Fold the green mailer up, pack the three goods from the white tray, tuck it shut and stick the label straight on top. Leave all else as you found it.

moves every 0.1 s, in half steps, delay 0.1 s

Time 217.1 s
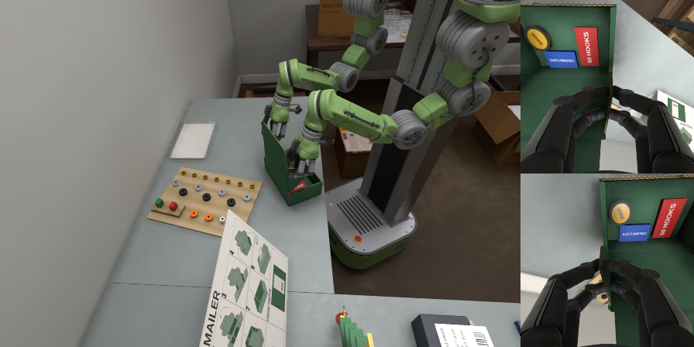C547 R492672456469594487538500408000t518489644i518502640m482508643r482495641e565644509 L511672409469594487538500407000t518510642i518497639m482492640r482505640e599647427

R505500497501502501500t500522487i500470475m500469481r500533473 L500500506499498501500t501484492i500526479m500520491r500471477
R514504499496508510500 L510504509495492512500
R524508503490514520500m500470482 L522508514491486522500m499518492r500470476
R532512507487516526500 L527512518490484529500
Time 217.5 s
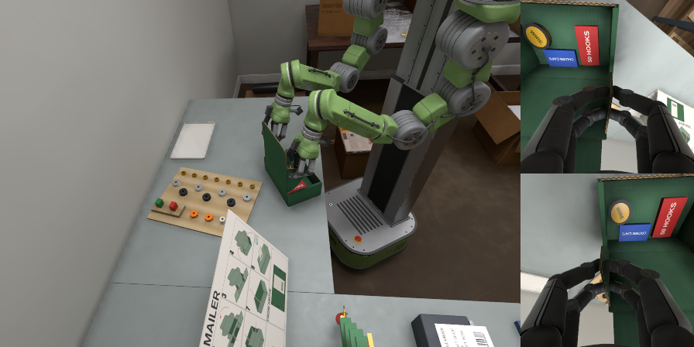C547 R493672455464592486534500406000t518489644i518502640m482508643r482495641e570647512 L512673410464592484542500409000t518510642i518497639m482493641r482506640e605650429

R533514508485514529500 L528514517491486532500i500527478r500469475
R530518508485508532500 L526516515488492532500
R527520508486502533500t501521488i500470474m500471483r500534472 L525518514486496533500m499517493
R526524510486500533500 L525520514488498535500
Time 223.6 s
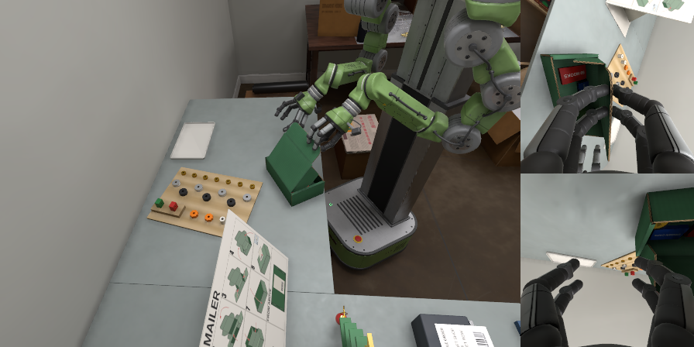C547 R503674483433572485530509405079t518453647i518548647m482547647r482452647e602649540 L530661431429564469442423474000t519510645i518496645m482496645r482510645e639650422

R421494478518496447500
R420494466518496444500
R425500455517496445500
R433508443514496448500
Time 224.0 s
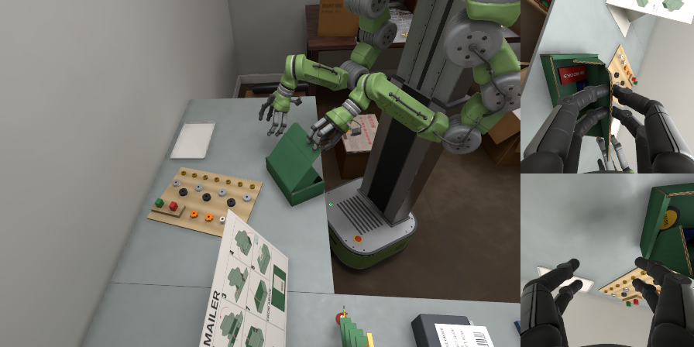C547 R487674476466594495536508407080t518453647i518548646m482547647r482452647e569647515 L529661430429564469442423474000t519510645i518496645m482496645r482510645e639650422

R447522421513498452500
R461534399509498460500
R474544388506498466500
R482548388505500470500
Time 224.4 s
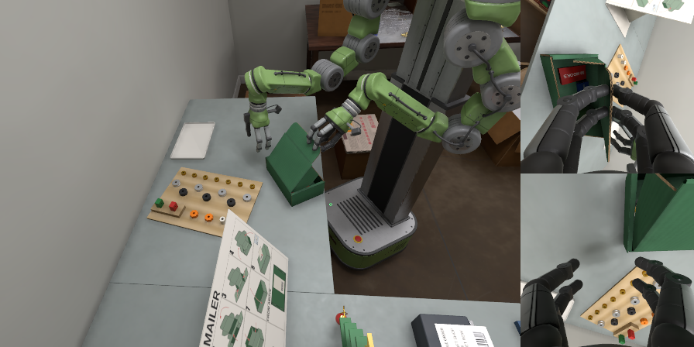C547 R478681457497600502539503408080t518452647i518548646m482547647r482452647e543634497 L529661430429564469442423474000t519510645i518496645m482496645r482510645e639650422

R498548397504500477500
R517548408502500486500
R534548423499500492500
R543548434
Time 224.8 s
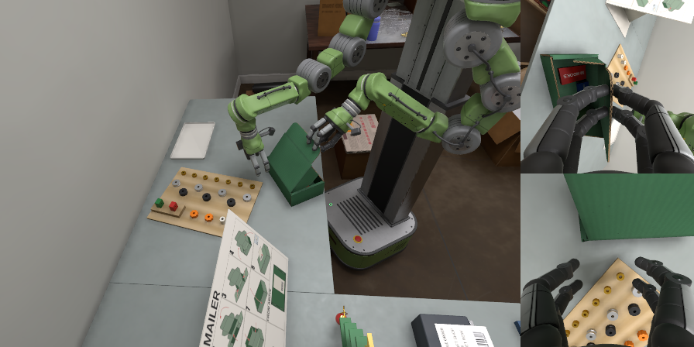C547 R480690436511599505539500408080t518452647i518548646m482547647r482452647e533626482 L529661430429564469442423474000t519510645i518496645m482496645r482510645e639650422

R547546450
R543540466
R527526484500500500500
hold
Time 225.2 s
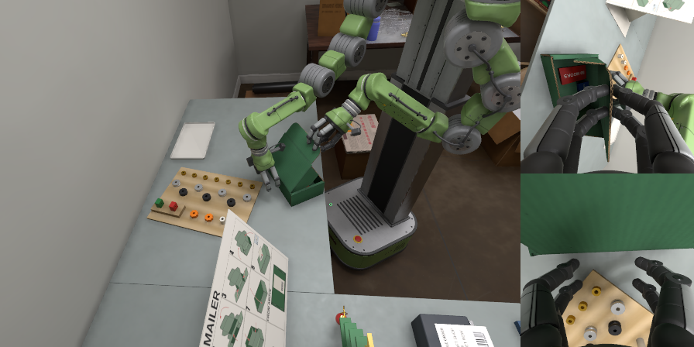C547 R488698428511599505539500408080t518452647i518548646m482547647r482452647e536629479 L529661430429564469442423474000t519510645i518496645m482496645r482510645e639650422

hold
hold
hold
R510498504500502500500 L509508502492502515500
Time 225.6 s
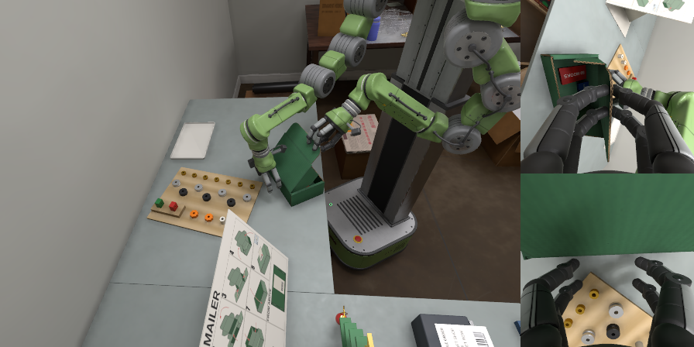C547 R488698428511599505539500408080t518452647i518548646m482547647r482452647e536629479 L529661430429564469442423474000t519510645i518496645m482496645r482510645e639650422

R517498507500504500500 L517518505486502531500
R515500508 L520520507485502538500
L520520507485504538500
L516524506484502539500
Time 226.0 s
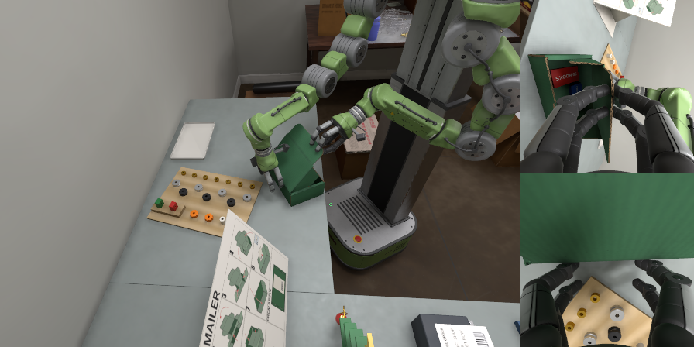C547 R491698429511599505538500407080t518452647i518548646m482547647r482452647e538630480 L533664431416542465461409484000t519510646i518496644m482497645r482510645e648649411

L510530506484502539500i500514493m500514493
L506534505484502539500
L502538504484500539500
L496542502484500539500t500486494i500512494m500512494
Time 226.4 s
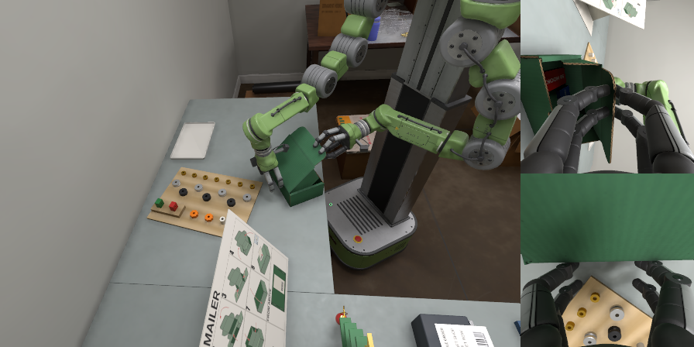C547 R490698429511599505537500407080t518452647i518547646m482547647r482452647e538630480 L535669432408512462489401496000t519512646i518498644m482498644r482512645e648651404

R504500501t501500499 L487546499485500538500t500486494i500513493m500513493r500482492
L477548496486500533500
L470544492489500528500
Rt501501500i500502500 L468534491494502516500
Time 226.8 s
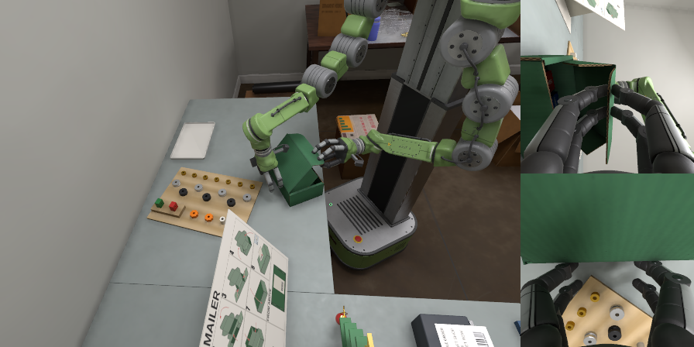C547 R490698429511599505537500407080t518451646i518547646m482547647r482452647e538630480 L531678430409484462515401506000t519511645i518496645m482496645r482511645e644656411

Rt501502500 L471522493496502507500t499488495i500517490m500517490r500484493
L481512497
Lt500490496i500518489m500519489r500484494
Ri500503501 L494506500
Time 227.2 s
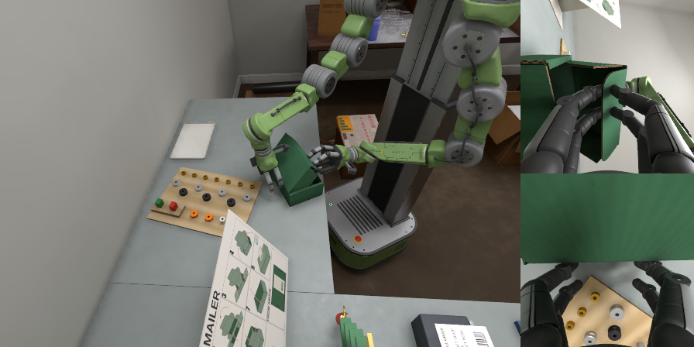C547 R490698429511599505537500407080t518451646i518547646m482547647r482452647e538630480 L528680429409479463520402508000t519510645i518494646m482494646r482512644e642658416

hold
Rt501503501
Rt500504501i500499500m500498500r500502500 L496504502
Rt500509501i500493500m500492500r500508500 L507498507502500494500
Rt500512500i500490499m500489500r500511500 L522492511504500490500i500519488m500520488r500484495
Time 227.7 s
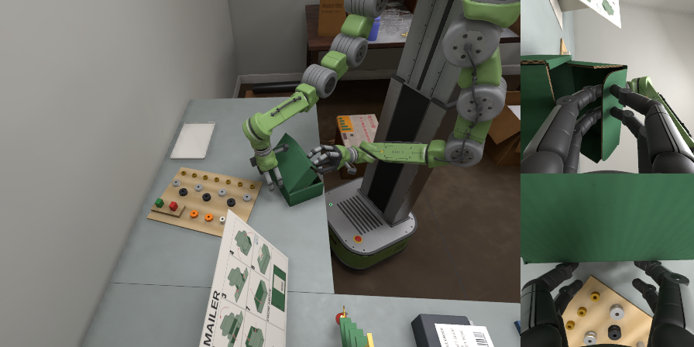C547 R490698429511599505537500407079t518452647i518547647m482547647r482453647e538630480 L528680429409479463519402508000t519510645i518494646m482494646r482512644e643658415

Ri500489500m500489500r500512500 L529486515505500486500i500521486m500522486r500485495
R503496505t500510500i500489500m500495500r500505500 L531482514507500483500
R492468509496500504500t500505500i500495500m500495500r500505500 L526478513511500475500
R484438515492500509500t500503500i500495500 L522476511512500471500i500518489m500518489
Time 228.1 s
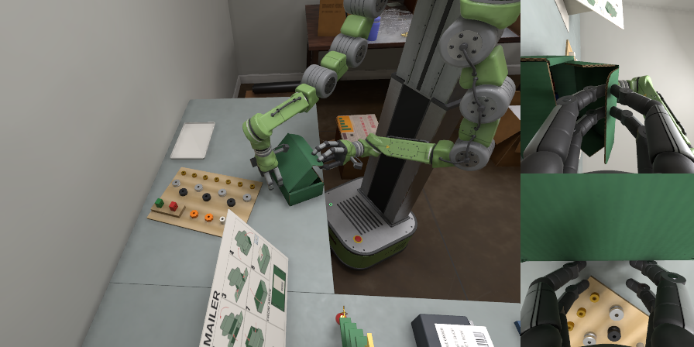C547 R490697429511599505537500407056t518465647i518537647m482536647r482464647e539630481 L534677432408490462509400504000t519510646i518496644m482497644r482511645e645654406

R500424527486500509500t500504499i500495499m500494499r500507499 L515484510507500480500
R524424540479498508500t500501500i500497500m500498500r500502500
R537426549475498507500 L503498503
R544430553476500506500m500501500e558518570
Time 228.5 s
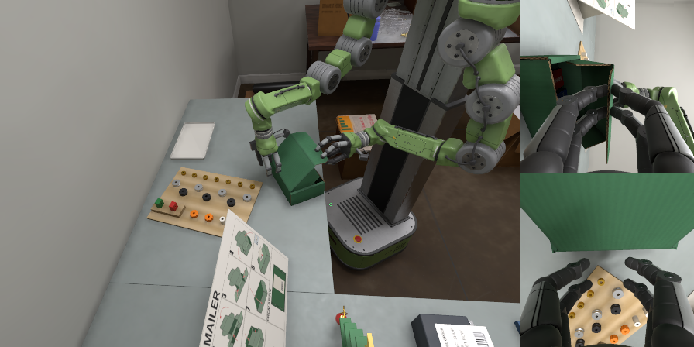C547 R491682435504600492538491408049t518468647i518533647m482532647r482468647e548632493 L536675433407503462497400499000t519511646i518497644m482497644r482511645e645652403

R547440552476500506500t500499500e558518565
R547452547478500504500e555518559
R543484533486500501500e545516543
R535514521
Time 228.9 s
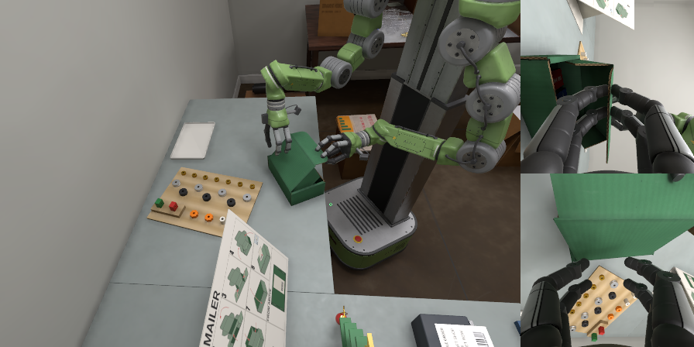C547 R501669445499597474539477411050t518467647i518533647m482533647r482468647e560636506 L536675433407503462497400499000t519511646i518497644m482497644r482511645e645652403

R519520509
R507510504
hold
hold
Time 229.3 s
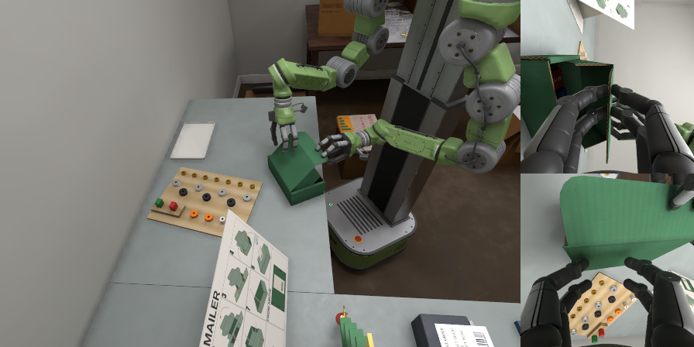C547 R504672447499597474539476411050t518467647i518533647m482533647r482468647e562638507 L536675433407503462497400499000t519511646i518497644m482497644r482511645e645652403

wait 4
L501500501t500495498i500509495m500510495r500493498
L503500503t500499500i500501500m500501500r500499500
L504500504t500501500i500499500m500499500r500501500
R501500501 L506500502t500501500i500498500m500498500r500501500
L506498502t500502499i500498499m500498499r500502499
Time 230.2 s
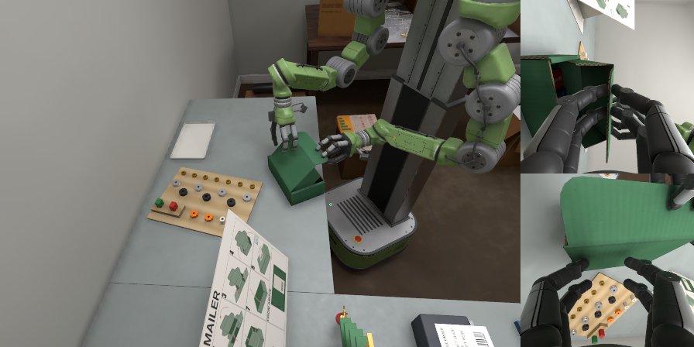C547 R504673446500597474539476411050t518467647i518533647m482533647r482468647e562638507 L537675433407503462497400499001t519512646i518495645m482495645r482513646e645652402

Lt500502499i500498499m500498499r500502499
L504498504t500509500i500488501m500487501r500509500
L509496505503500497500t500514501i500481502m500481502r500515501
L533484511507502483500i500481502m500481502
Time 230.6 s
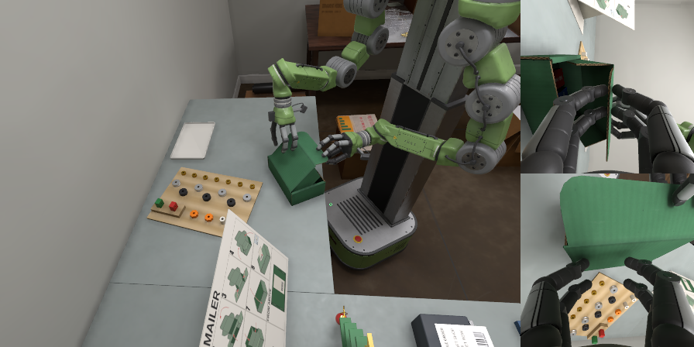C547 R504673447500597474539476411050t518467647i518533647m482533647r482468647e562638507 L538675433407503462497400499013t519518646i518489645m482489645r482517645e645652401

L553472518512502465500m500487501r500508501
L538460512518502449500i500493501
L507452501523500441500
L487448497525500436500
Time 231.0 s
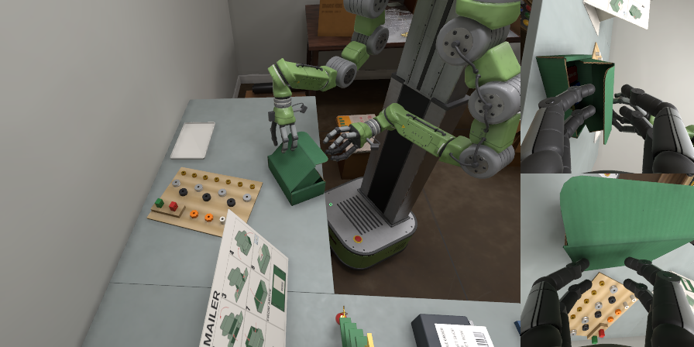C547 R504673446500597474539476411050t518467647i518533647m482533647r482468647e562638507 L545669435413534465468406488038t519527647i518473646m482473646r482528646e646647397

L480450496523500438500
L471466493525502439500
L463486491525502439500
L455500487523502438500
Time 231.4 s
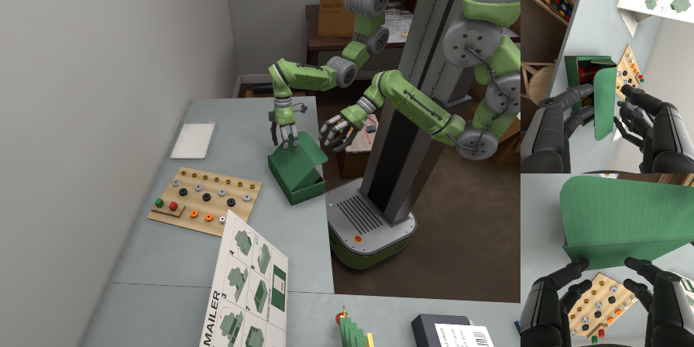C547 R504672447500597474539476411050t518467647i518533647m482533647r482468647e562638507 L540662434438575476430434472039t519528647i518472647m482472646r482528647e639648423

L454506483522502439500
L459518485520502451500
Rt501500499 L468534488515500462500
L481544491509500478500
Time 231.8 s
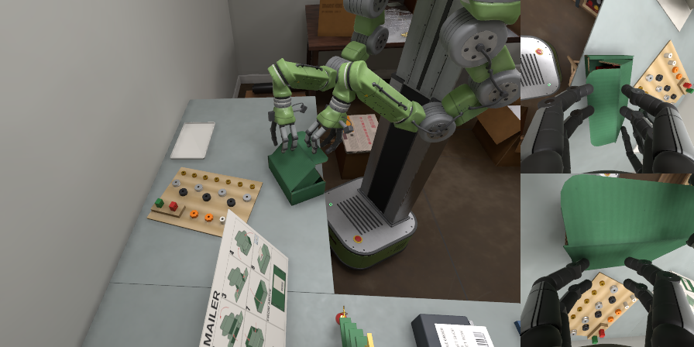C547 R504673447500597474539476411050t518467647i518533647m482533647r482468647e562638507 L532666431473596490411471466039t519528647i518472647m482472646r482528647e614642431

L488544495504500490500
L496530499
Rt500500501
Rt499500501 L503504500
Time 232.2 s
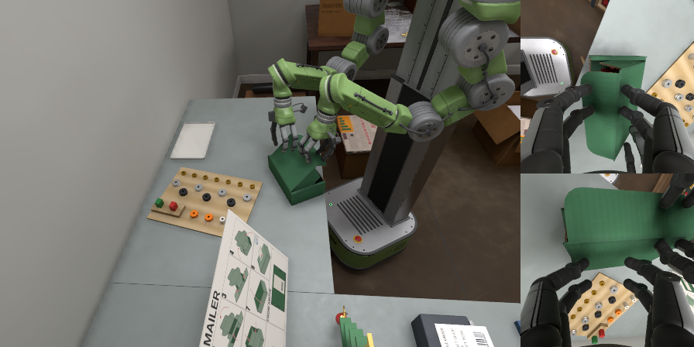C547 R504673447500597474539476411050t519467646i518533647m482533647r482468647e562638507 L529673430481598493409480465041t519528647i518470647m482472646r482528647e612643431

Lt499500500
R494500498t499497500i500503500m500503500r500497500 Li500502499
R469502486503500500500t500492500i500508500m500508500r500491500 Lt499501500i500503499
R440506474507500498500t500486500i500514500m500514500r500486500
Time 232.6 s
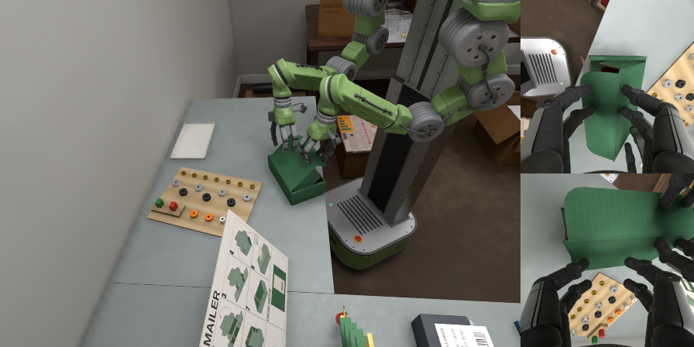C547 R503673446500597474539476411052t518466647i518534647m482534647r482466647e559637505 L529673430481598493409479465041t518528647i518471647m482472646r482528647e612643431

R430528467515502495500t500488500i500513500m500513500r500487500 Li500502500
R437552463524504494500t500492500
R459566461527502494500 Lt501499500m500499501
R482570460525502493500
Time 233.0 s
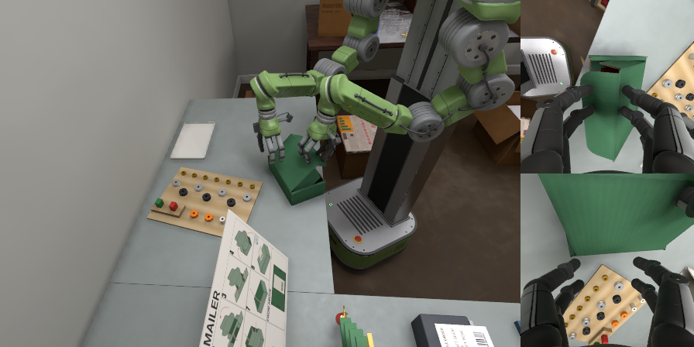C547 R489681439504599487536487408079t518453647i518547647m482547647r482453647e545633492 L529673430481598493409479465041t518529647i518472646m482472646r482528647e612643431

R502570462521500492500
R515566462517500493500 L503502500499500501500
R521550476512500495500 L504506501494500513500
R522532490507500498500 L506510502490500526500
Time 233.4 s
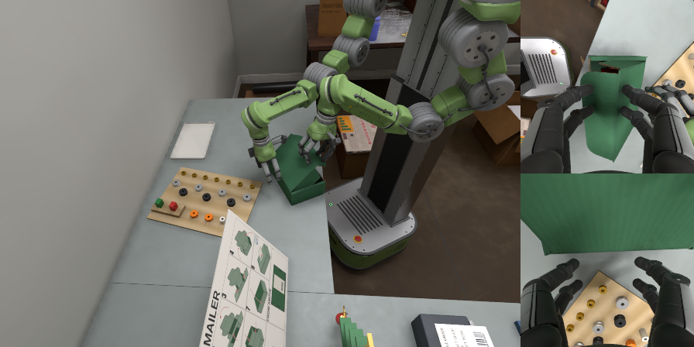C547 R490696431511599503536498407080t518452647i518548647m482548647r482452647e539630482 L529674430479597492409478465040t519528647i518472646m482471647r482528647e614645431

R515514498 L507514504486500533500
L506516502488500535500m500501499
R504502504 L500522500489500530500
Ri500500499 L493526499490500526500
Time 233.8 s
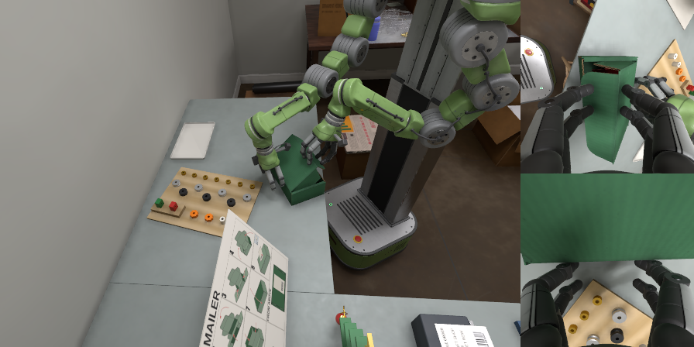C547 R492698431511599504536500407080t518452647i518548647m482548647r482452647e540631482 L530676430458589484417455468038t519528647i518474646m482472647r482528647e627651429

L490528499494500519500i500499501
L491526498496500510500
Rt501501500i500501500 L496518499i500499501
L499508501m500499501
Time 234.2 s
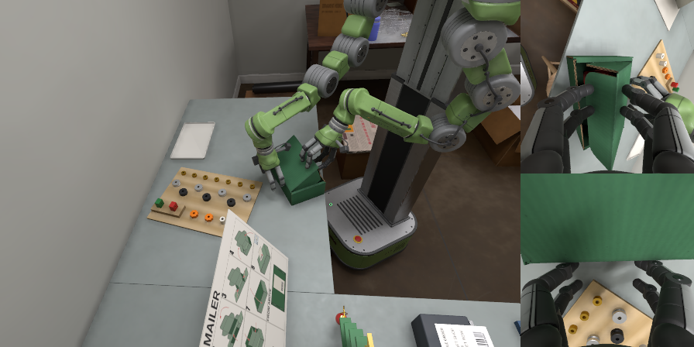C547 R492698431511599504536500407080t518452647i518548646m482548647r482452647e540631482 L528682429449584480422445470040t519528647i518472647m482472646r482528647e632653428

hold
Lt499500500
L500504500
L503514503500500503500
L504524504500500500500m500501500
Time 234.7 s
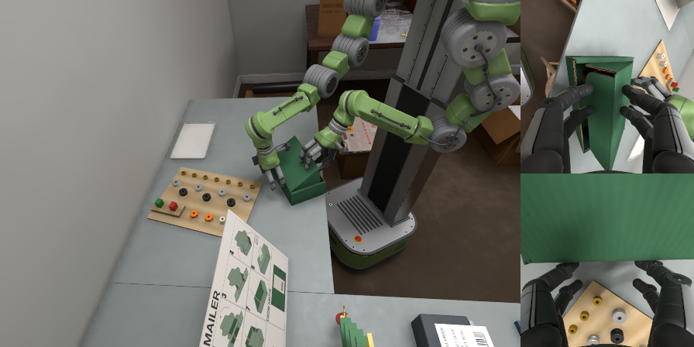C547 R492698431511599504536500407080t519452647i518548646m482548647r482452647e540631482 L528683429449583480422445470040t518528647i518472647m482471647r482528647e632653428

L504522504506500487500
L504516504510500474500
L513510506512500468500t501499500
L523512510512500471500m500503500r500499500
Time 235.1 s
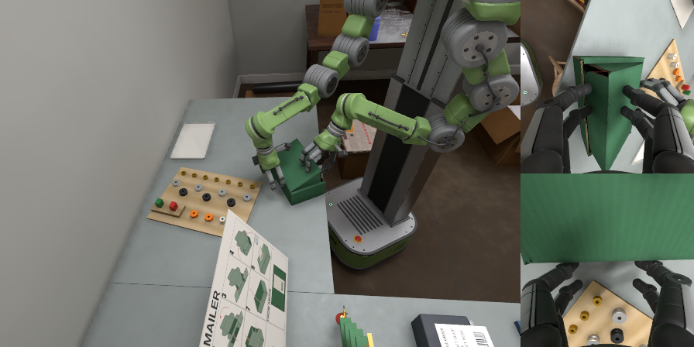C547 R492698431511599504536500407080t519452647i518548646m482548647r482452647e540631482 L529686430459590484416456467043t518529647i518470647m482470647r482529647e627653429

L525526511507500483500r500498500
L519538509
L512538505496500504500r500496500
Rt499500500 L507532504495500512500t500499500
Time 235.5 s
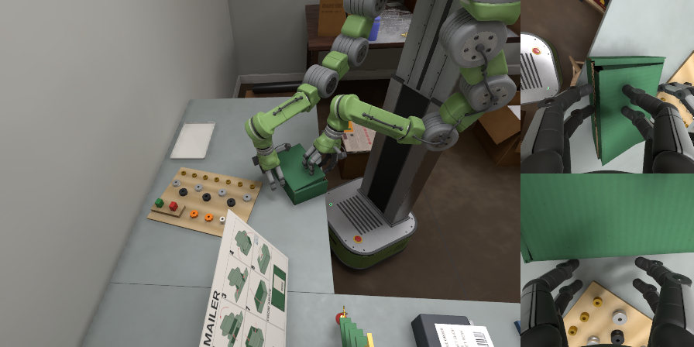C547 R492699431511599504536500407080t519452647i518548646m482548647r482452647e540631482 L533692432468594487413466465041t519528647i518472647m482472647r482531647e628653429

L504518501m500499500r500495500
Lr500494499
hold
L503504503r500493499
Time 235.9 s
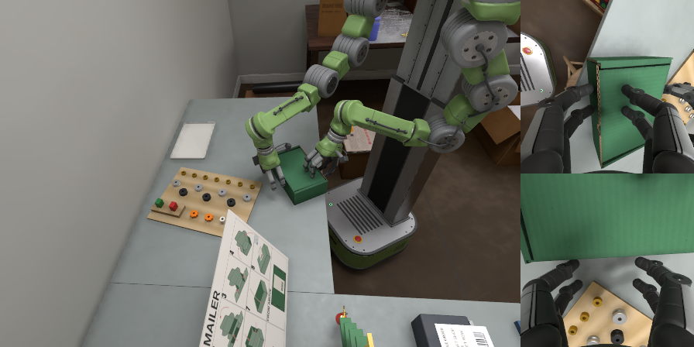C547 R492699431511599504536500407080t518452647i518548646m482548647r482452647e540631482 L533695432463592486415460466040t519528647i518472647m482472647r482530647e631654428

R500492500t500502500i500497500m500497500r500502500 L506498502
R499460499t500508500i500491500m500492500r500508500 L514462502r500493499
R496426502t500511500i500488500m500488500r500511500 L518422497499500501500
R496412520499500504500t500510500i500488500m500488500r500511500 L506410476494498513500r500501500
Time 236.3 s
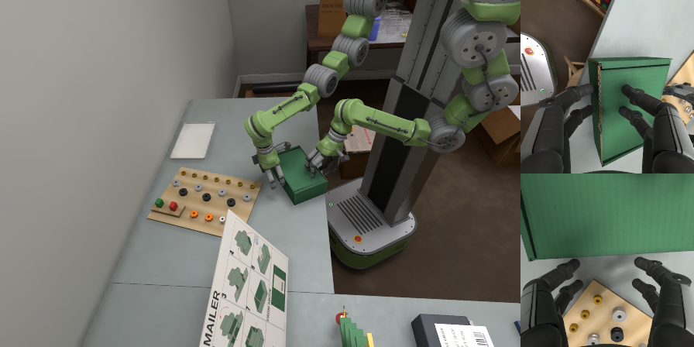C547 R491693430511599504536500407071t518457647i518544646m482544647r482456647e540628482 L535690431463592486415461466040t519528647i518472647m482472647r482524646e631652428

R496418544496498507500t500511500i500488500m500488500r500512500 L488424444487492523500r500504501
R495440575494498513500t500512500i500488500m500488500r500512500e532516555 L467454414481488534500e507496504
R493466604493498517500t500504499i500494499m500494499r500506499 L451482398477486541500r500503500
R493482617494496519500t500516496i500477494m500477494r500523494 L445496390476486548500
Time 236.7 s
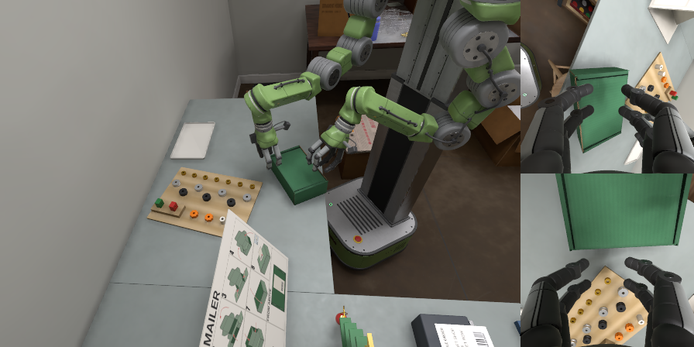C547 R490678442503600500537499407043t518471647i518530647m482530647r482470647e547631494 L530677417448582474426442466040t519528647i518472647m482472647r482527647e636652430

R494484618493496520500t500503500i500497500m500497500r500504500 L445496387475486550500
R496484616493496520500t500510498i500488497m500488497r500513497 L452494382473484548500
R495486611496498520500t500496502i500507503m500507503r500493503 L463486382470484549500
R499492571498498511500 L483472381466482550500
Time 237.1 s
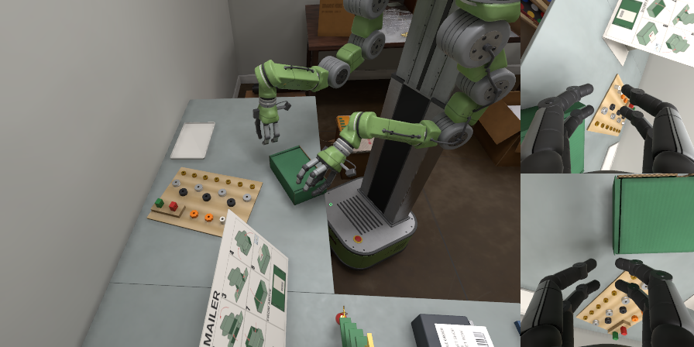C547 R488674467488599494540499408024t518479645i518519644m482519644r482482645e559638509 L518675391429554455454416473040t519528647i518472647m482472647r482528646e638656434

R502498525r500493502 L502462384465480549500
R500500503501500501500 L510458389466480545500
L514458394467480543500
Ri500501500m500501500r500499500 L509468417474488533500
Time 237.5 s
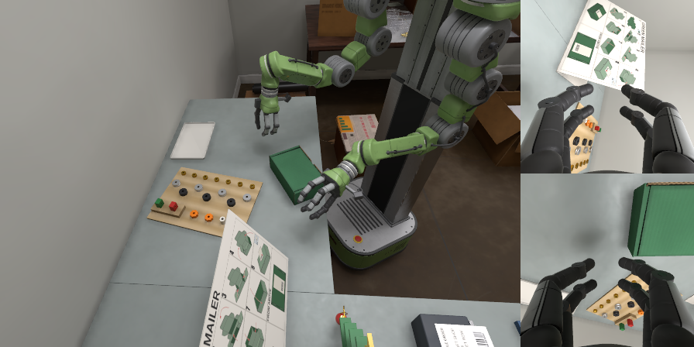C547 R487673473484598493540500408034t518475647i518525647m482525647r482475647e561639511 L518666366425515436487401491040t519528647i518472647m482472647r482528646e635660438

L504480445484496518500
L502486456491498510500
L502486459492498512500
L500486457492500512500
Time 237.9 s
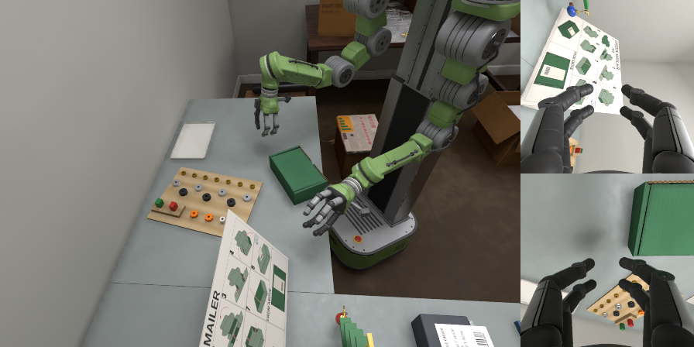C547 R487674473484598493540500408034t518475647i518525647m482525647r482475647e561639511 L519662354426497433502400502040t519528647i518472647m482472647r482528646e630662437

L500488457492500509500
L494496452497514503500
L487504448498536496500
L495508479501550487500
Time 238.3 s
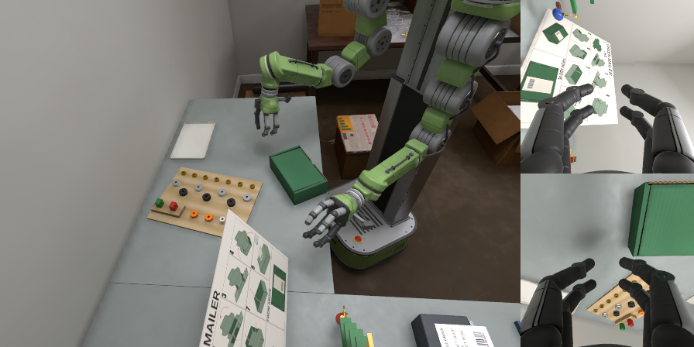C547 R487674472484598493540500408035t518475647i518525647m482525647r482475647e561639511 L517660344421491439507400506040t519528647i518472647m482472647r482528646e622664433

L503516527502554480500
L505518561501556477500
L503516575503558476500
L502516579503558476500
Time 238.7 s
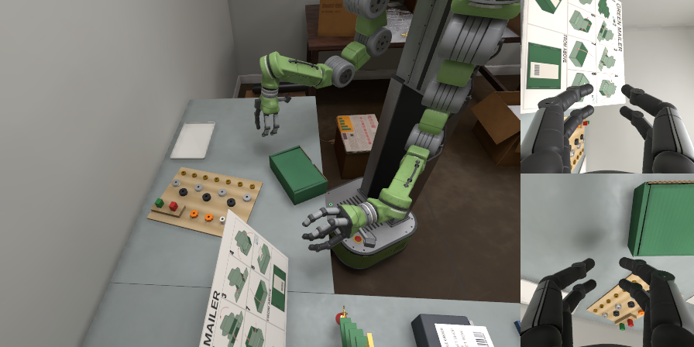C547 R487673472484598493540500408035t518475647i518525647m482525647r482475647e561639511 L517664351403504475494400505040t519528647i518472647m482472647r482528646e619663430

L503518578501558477500
L502516576501560477500
L500514575500560476500
L500516578500560476500
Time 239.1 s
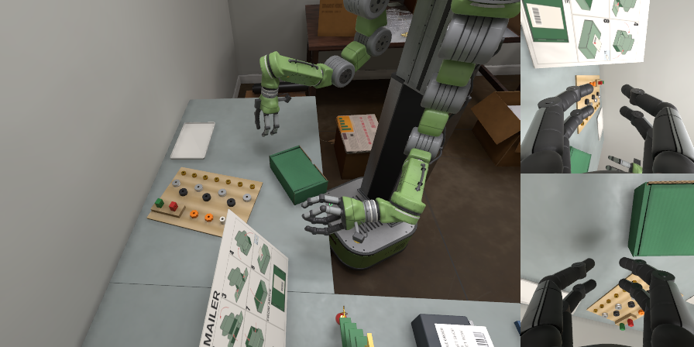C547 R487674472484598493540500408035t518475647i518525647m482525647r482475647e561639511 L517668368404522516480403509040t519528647i518472647m482472647r482528646e615662423

L499516579501558477500
L498508557500542484500
L500500527
Le494506492
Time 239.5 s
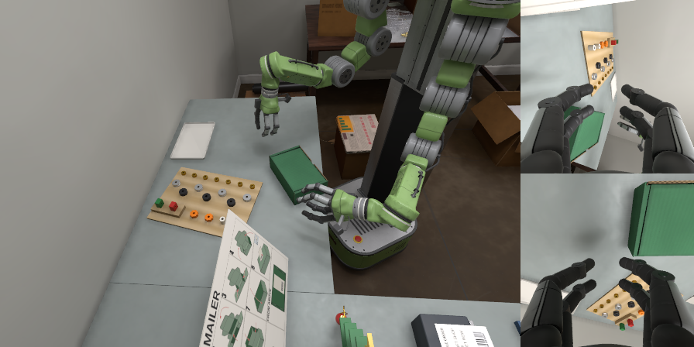C547 R487674472484598493540500408035t518475647i518525647m482525647r482475647e561639511 L517672381418534546470406517040t519528647i518472647m482472647r482528646e611661417

L500496506500502500500
L499496504500502500500
L500498503
B499503503
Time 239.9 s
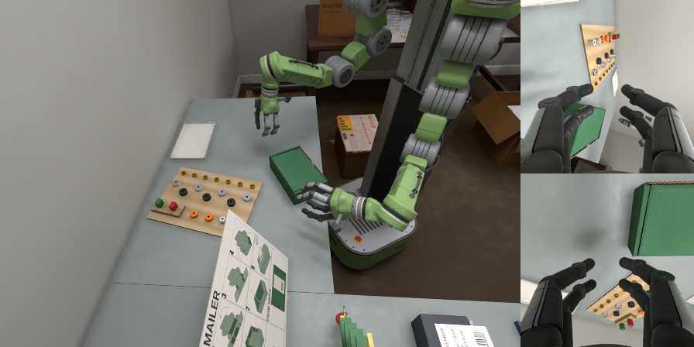C547 R487673472484598493540500408035t518475647i518525647m482525647r482475647e561639511 L517672382419534547470406517040t519528647i518472647m482472647r482528646e610661416

B498510509
B496520516
B494531524
B492539532
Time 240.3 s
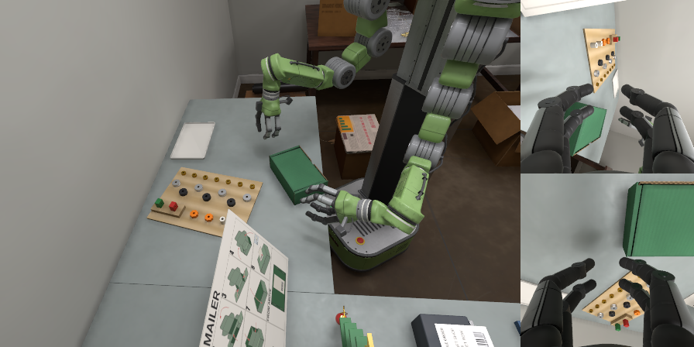C547 R490674464485598492543499410035t518475647i518525647m482525647r482475647e565639502 L523672375417535544469406517040t519528647i518472647m482472647r482528646e618661409

B490546538
B488552543
B487556546
B487559549
